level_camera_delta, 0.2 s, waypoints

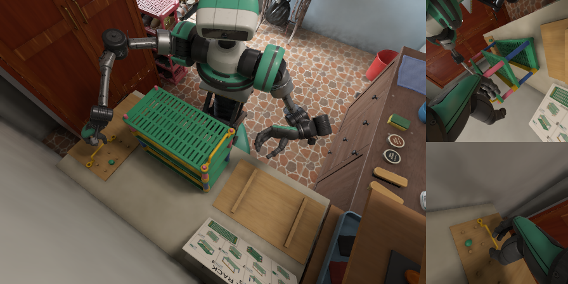R -502 835 429, 4 100 1, -100 4 -3, 23, tips 15 28 124, 24 66 125, 6 66 125, -10 41 66, -22 39 59. L 196 706 324, -67 22 -71, 65 -27 -71, 34, tips 15 -22 124, 21 -71 125, 4 -71 125, -13 -72 121, -27 -74 109. Base. Camera 1820, 1 89 46, 100 -1 0

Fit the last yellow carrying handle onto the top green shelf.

R463539511500531502501t500500500i500500500m500500500r500500500l500500499 L500500500500500500501t500500499i500500500m500500499l500500500 B500500500
